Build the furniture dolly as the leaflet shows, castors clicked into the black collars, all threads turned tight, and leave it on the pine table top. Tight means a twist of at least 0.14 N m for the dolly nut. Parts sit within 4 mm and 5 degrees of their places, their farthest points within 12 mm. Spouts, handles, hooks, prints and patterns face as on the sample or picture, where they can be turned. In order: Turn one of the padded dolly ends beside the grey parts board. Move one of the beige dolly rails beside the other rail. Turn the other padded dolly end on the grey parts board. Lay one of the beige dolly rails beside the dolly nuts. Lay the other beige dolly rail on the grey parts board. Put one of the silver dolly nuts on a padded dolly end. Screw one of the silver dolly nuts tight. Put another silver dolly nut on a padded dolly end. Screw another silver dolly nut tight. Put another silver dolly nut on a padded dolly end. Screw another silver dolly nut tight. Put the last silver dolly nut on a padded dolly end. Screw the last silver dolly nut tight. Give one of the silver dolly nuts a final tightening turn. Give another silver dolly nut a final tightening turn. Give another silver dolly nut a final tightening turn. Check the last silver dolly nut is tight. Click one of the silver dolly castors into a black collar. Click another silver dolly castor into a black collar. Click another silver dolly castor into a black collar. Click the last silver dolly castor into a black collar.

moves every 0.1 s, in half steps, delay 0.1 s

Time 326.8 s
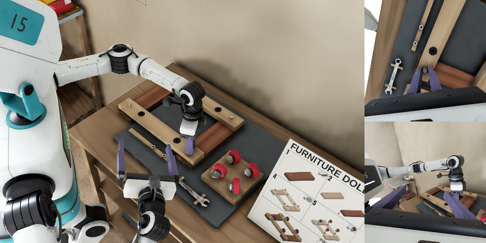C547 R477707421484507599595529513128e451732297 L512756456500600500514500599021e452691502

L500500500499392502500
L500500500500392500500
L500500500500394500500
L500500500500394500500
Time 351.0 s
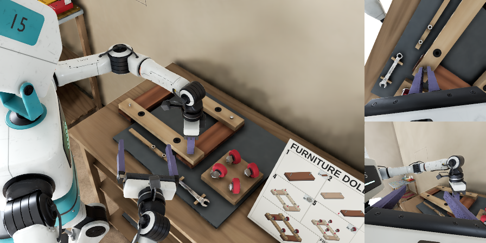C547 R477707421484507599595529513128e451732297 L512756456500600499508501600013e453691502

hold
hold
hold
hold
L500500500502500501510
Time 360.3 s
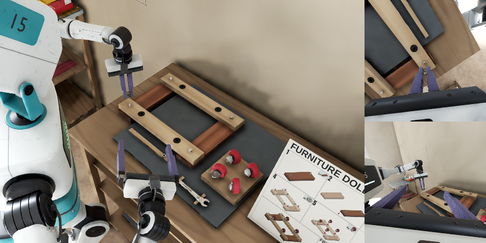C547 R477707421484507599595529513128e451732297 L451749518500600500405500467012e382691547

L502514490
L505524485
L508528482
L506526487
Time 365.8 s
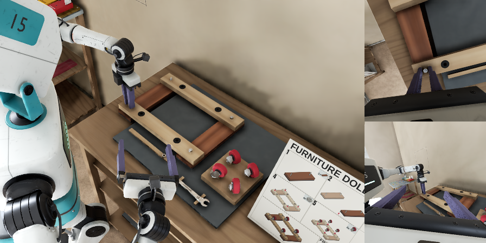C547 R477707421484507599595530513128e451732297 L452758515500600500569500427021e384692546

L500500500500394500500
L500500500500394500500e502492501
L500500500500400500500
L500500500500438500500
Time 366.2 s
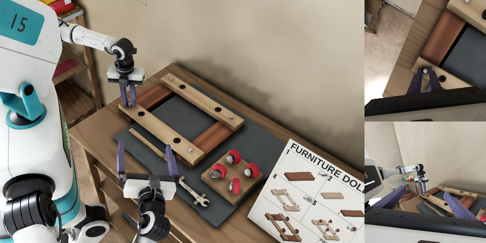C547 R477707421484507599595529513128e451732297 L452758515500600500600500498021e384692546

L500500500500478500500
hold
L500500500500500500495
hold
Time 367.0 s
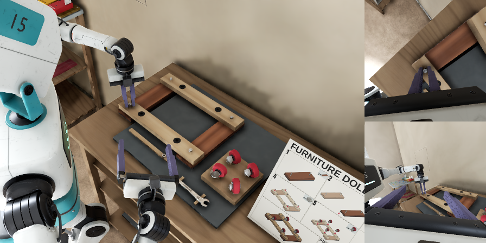C547 R477707421484507599595529513128e451732297 L452758515500600500596500526012e384692546

L500500500500500500496
hold
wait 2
L500500500500546500500
L500500500500590500500
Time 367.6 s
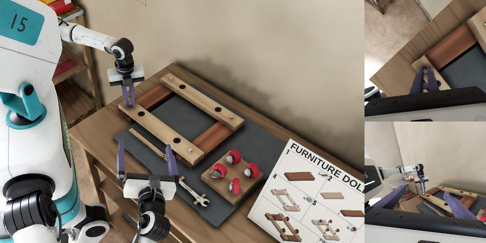C547 R477707421484507599595529513128e451732297 L452758515500600500596500526012e384692546

L500500500500604500500
L500500500500606500500
L500500500500608500500
L500500500500606500500
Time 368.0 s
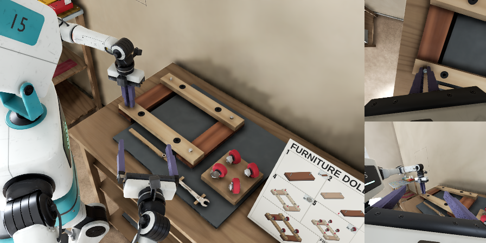C547 R477707421484507599595530513128e451732297 L452758515500600500589500455012e384693546

L500500500500606500500
L500500500500606500500
L500500500500608500500e499492502
L500500500500608500500
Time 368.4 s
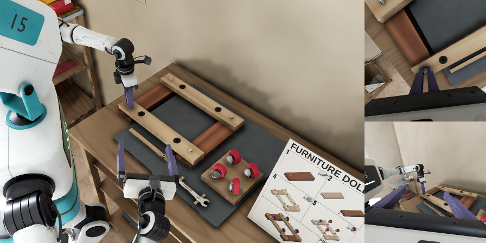C547 R477707421484507599595530513128e451732297 L452758515500600500530500405012e384693546

L499500502500606500500
L499500502500606500500
L499500502500606500500
L499500502500606500500
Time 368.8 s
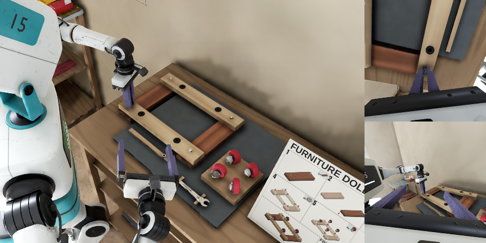C547 R477707421484507599595529513128e451732297 L452758515500600500452500412012e384692546

L499500502500606500500
L499500502500608500500
L499500502500608500500
L499500502500606500500e502492501
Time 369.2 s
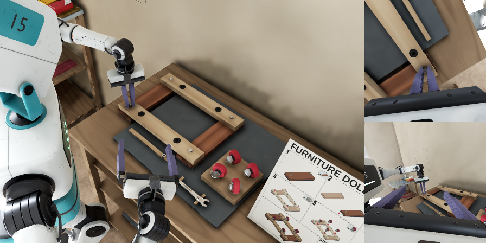C547 R477707421484507599595530513128e451732297 L452758515500600500403500474012e384693546

L499500502500606500500
L499500502500606500500
L499500502500606500500
L499500502500606500500
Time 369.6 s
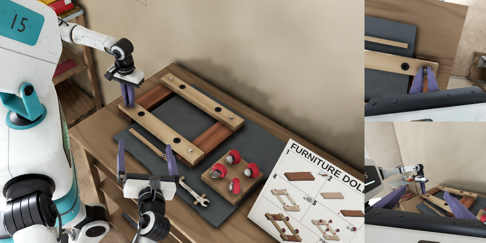C547 R477707421484507599595530513128e451732297 L452758515500600500414500551012e384692546

L501500503500606500500
L502500501502608501500
L502500501503608499500
L502500501500600500510
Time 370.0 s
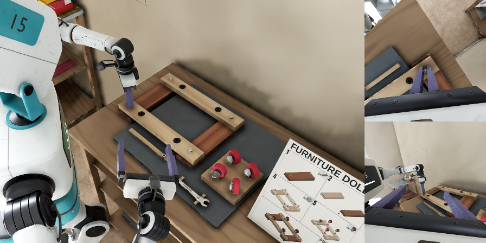C547 R477707421484507599595529513128e451732297 L452758515500600500478500597012e384693546

L500500500500562500509
hold
hold
L500500500500500500500
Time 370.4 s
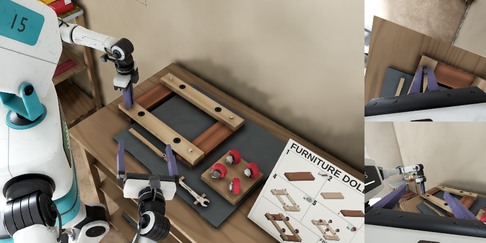C547 R477707421484507599595529513128e451732297 L452758515500600500525500597016e384693546

hold
L500500500500492500500e499490502
L500500500500454500500
L500500500500416500500
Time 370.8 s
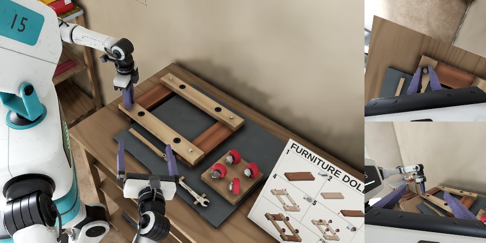C547 R477707421484507599595529513128e451732297 L452758515500600500523500597021e384692546

L500500500500398500500
L500500500500394500500
L500500500500392500500
L500500500500392500500
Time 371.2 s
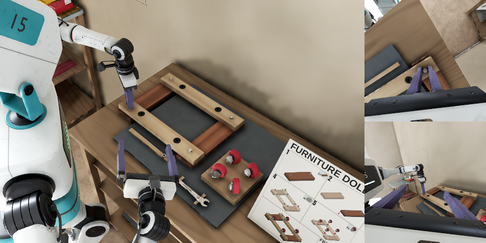C547 R477707421484507599595529513128e451732297 L452758515500600500454500589021e384692546

L500500500500394500500
L500500500500394500500
L500500500500394500500e502494501
L500500500500392500500
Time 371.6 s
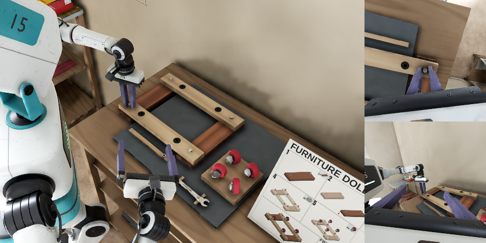C547 R477707421484507599595530513128e451732297 L452758515500600500404500529021e384693546

L500500500500392500500
L500500500500394500500
L500500500500394500500
L500500500500394500500
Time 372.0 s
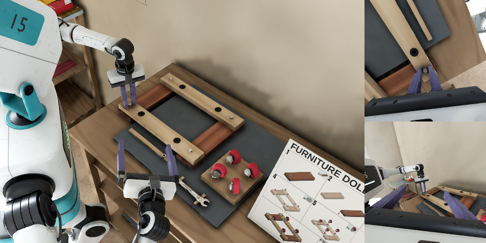C547 R477707421484507599595529513128e451732297 L452758515500600500413500451021e384692546

L500500500500394500500
L500500500501392498500
L500500500501392498500e497494501
L500500500500394500500
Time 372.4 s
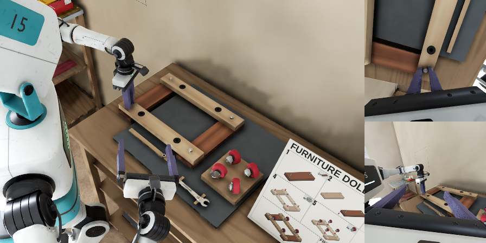C547 R477707421484507599595529513128e451732297 L452758515500600500475500403021e384693546

L500500500500394500500
L500500500500394500500
L500500500500392500500
L500500500500392500500
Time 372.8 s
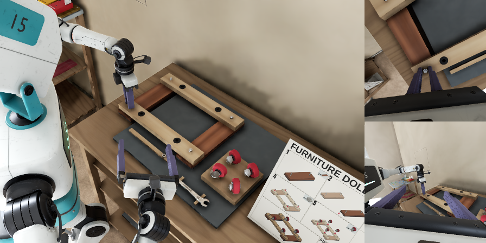C547 R477707421484507599595530513128e451732297 L452758515500600500552500415021e384693546

L500500500500394500500
L500500500500394500500e502492501
L500500500500394500500
L500500500500400500500
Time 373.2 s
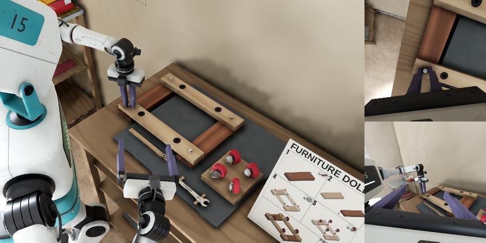C547 R477707421484507599595529513128e451732297 L452758515500600500598500479021e384692546

L498500499500438500500
L500500500500478500500
hold
L500500500500500500495
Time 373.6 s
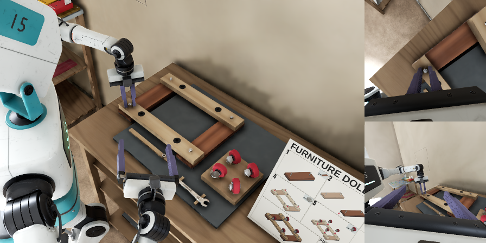C547 R477707421484507599595529513128e451732297 L452758515500600500596500527021e384692546

L500500500
hold
L500500500500500500495
hold
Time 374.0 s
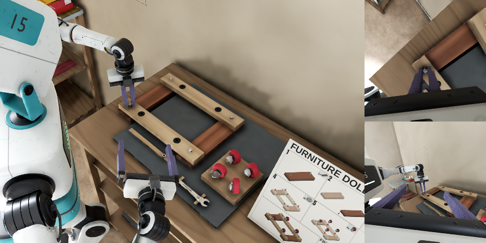C547 R477707421484507599595529513128e451732297 L452758515500600500596500527016e384692546

L500500500500500500496
hold
hold
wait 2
L500500500500546500500
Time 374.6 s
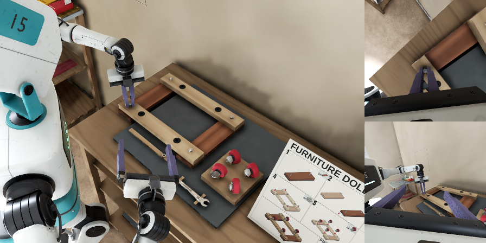C547 R477707421484507599595529513128e451732297 L452758515500600500596500527012e384692546

L500500500500590500500
L500500500500606500500
L500500500500606500500
L500500500500606500500
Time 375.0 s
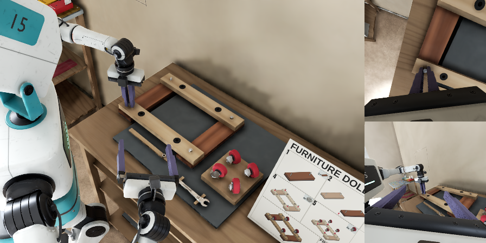C547 R477707421484507599595529513128e451732297 L452758515500600500594500465012e384693546

L500500500500606500500
L500500500500608500500e499492502
L500500500500608500500
L500500500500606500500
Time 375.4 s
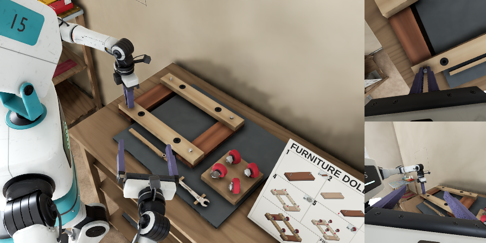C547 R477707421484507599595529513128e451732297 L452758515500600500539500408012e384692546

L500500500500606500500
L500500500500606500500
L499500502500608500500
L499500502500608500500
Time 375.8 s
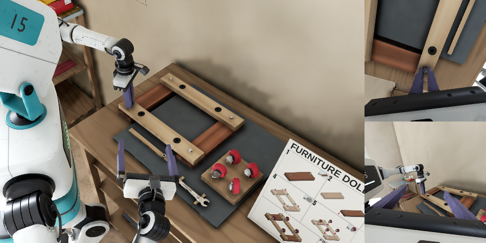C547 R477707421484507599595529513128e451732297 L452758515500600500461500408012e384692546

L499500502500606500500
L499500502500606500500
L499500502500606500500e502492501
L499500502500606500500
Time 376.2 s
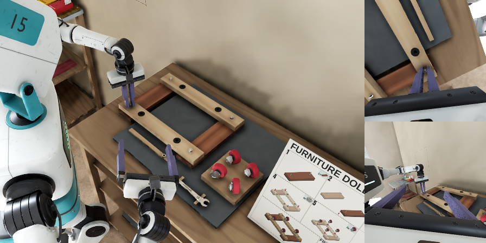C547 R477707421484507599595529513128e451732297 L452758515500600500407500464012e384693546

L499500502500606500500
L499500502500608500500
L499500502500608500500
L500500500500606500500
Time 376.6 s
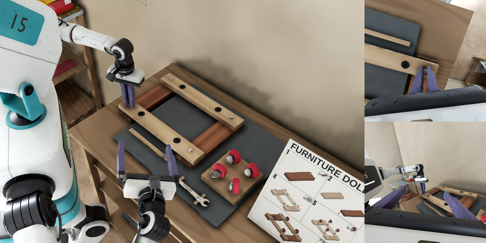C547 R477707421484507599595530513128e451732297 L452758515500600499410500543012e384692546

L502500501502606501500
L502500501502608501500
L502500501500608500500
L500500500500606500500e499492502
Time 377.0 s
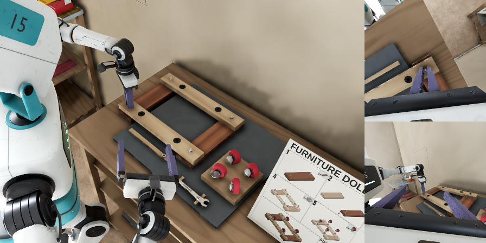C547 R477707421484507599595529513128e451732297 L452758515499600500468500595012e384693546

L500500500501598498510
L500500500500562500509
L502500501500522500500
L502500501500504500500
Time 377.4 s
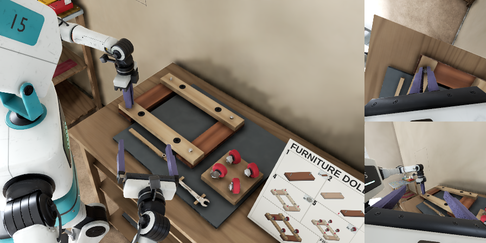C547 R477707421484507599595529513128e451732297 L452758515500600500525500597013e384692546

L500500500
hold
L498500499500492500500
L500500500500454500500
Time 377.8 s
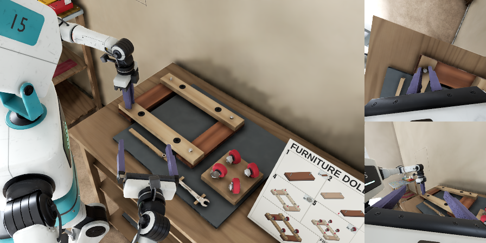C547 R477707421484507599595529513128e451732297 L452758515500600500525500597021e384692546

L500500500500416500500
L500500500500398500500
L500500500500394500500
L500500500500392500500
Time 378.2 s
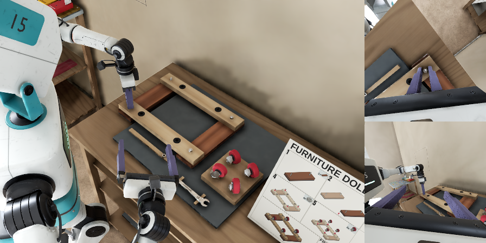C547 R477707421484507599595529513128e451732297 L452758515500600500464500593021e384692546

L500500500500392500500
L500500500500394500500
L500500500500394500500e499492502
L500500500500392500500
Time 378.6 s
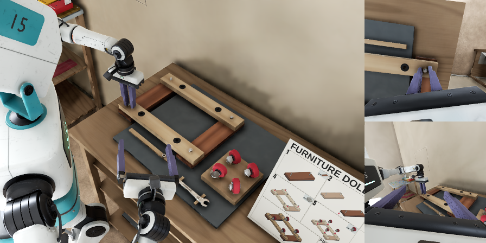C547 R477707421484507599595529513128e451732297 L452758515500600500408500538021e384693546

L500500500500392500500
L500500500500394500500
L500500500500394500500
L500500500500394500500
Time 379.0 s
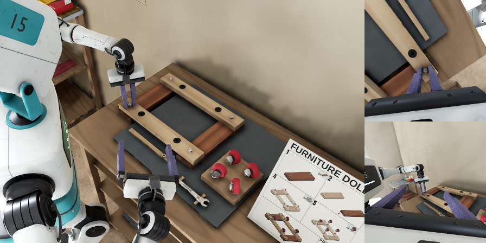C547 R477707421484507599595529513128e451732297 L452758515500600500408500460021e384692546

L500500500500394500500
L500500500500392500500
L500500500500392500500
L500500500501394498500e497494501
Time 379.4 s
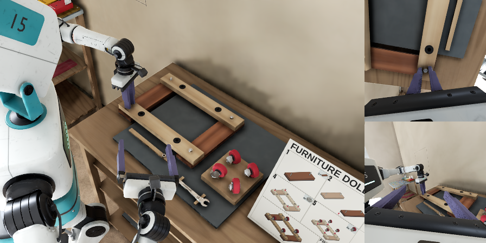C547 R477707421484507599595530513128e451732297 L452758515499600500466500406021e384693546

L500500500501394498500
L500498500500392500500
L500500500500392500500
L500500500500394500500
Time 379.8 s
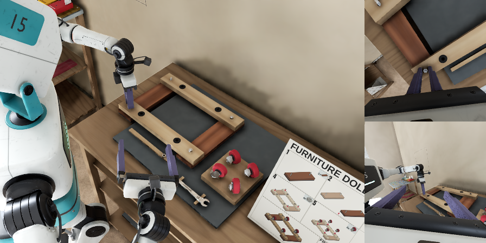C547 R477707421484507599595530513128e451732297 L452758515500600500544500410021e384692546

L498500499500394500500
L500500500500394500500
L500500500500394500500e499492502
L500500500500392500500
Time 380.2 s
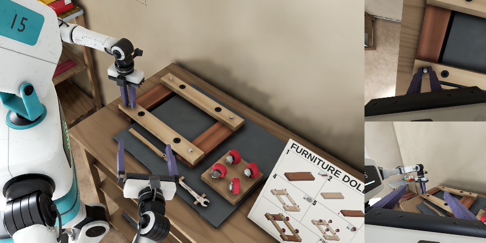C547 R477707421484507599595529513128e451732297 L452758515500600500595500469021e384693546

L500500500500400500500
L500502500500438500500
L500500500500478500500
hold
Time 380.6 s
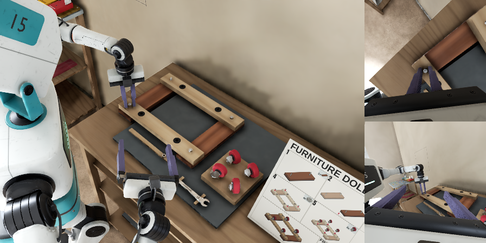C547 R477707421484507599595529513128e451732297 L452758515500600500596500527021e384692546

L500500500500500500495
hold
hold
hold
L500500500500502500495
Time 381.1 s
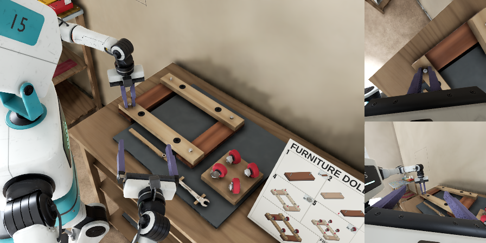C547 R477707421484507599595529513128e451732297 L452758515500600500596500527016e384692546

hold
L500500500500500500496
hold
hold
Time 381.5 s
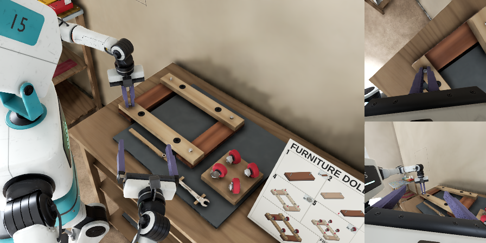C547 R477707421484507599595529513128e451732297 L452758515500600500596500527012e384692546

hold
L500500500500544500500
L500500500500590500500
L500500500500606500500
L500500500500606500500
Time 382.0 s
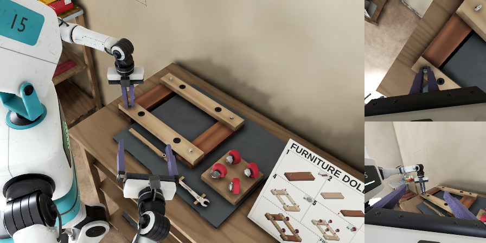C547 R477707421484507599595530513128e451732297 L452758515500600500600500494012e384692546

L500500500500606500500
L500500500500606500500
L500500500500606500500
L500500500500608500500e502492501
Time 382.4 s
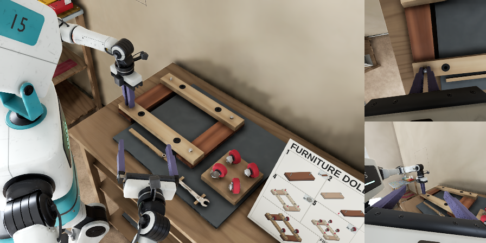C547 R477707421484507599595529513128e451732297 L452758515500600500565500424012e384693546

L500500500500608500500
L500500500500606500500
L500500500500606500500
L500500500500606500500
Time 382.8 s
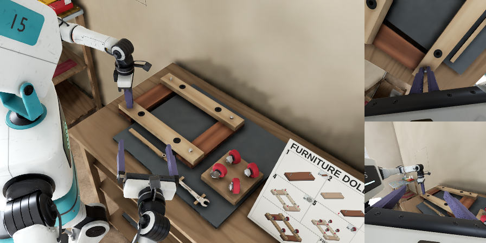C547 R477707421484507599595529513128e451732297 L452758515500600500490500400012e384692546

L499500502500608500500
L499500502500608500500
L499500502500606500500
L499500502500606500500
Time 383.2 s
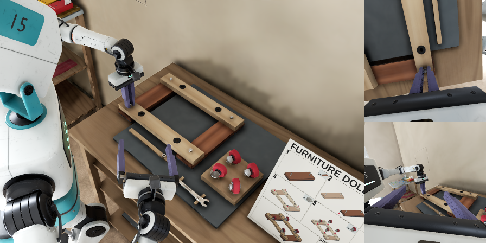C547 R477707421484507599595530513128e451732297 L452759515500600500421500438012e384693546

L499500502500606500500e502492501
L499500502500606500500
L499500502500606500500
L499500502500608500500
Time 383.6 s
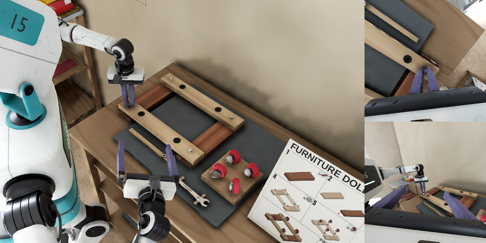C547 R477707421484507599595530513128e451732297 L452759515500600499401500513012e384692546

L500500500502608501500
L502500501502606501500
L502500501500606500500
L502500501500606500500
